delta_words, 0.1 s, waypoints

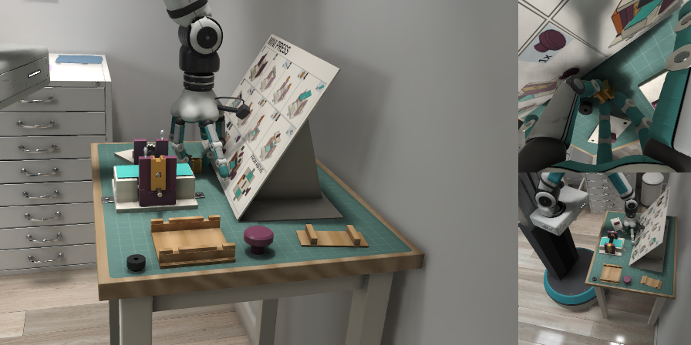R -101 384 1068, 0 100 0, -97 0 -25, 21, tips 0 -17 147, 112 -36 130, 11 16 147, -11 16 147, -113 -37 129. Base. Camera 411, 3 35 94, 100 -7 0

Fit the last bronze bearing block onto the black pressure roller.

R right 0 cw 1 close 18t500515491i494502505m493489493r507489493l506502505 B500500500
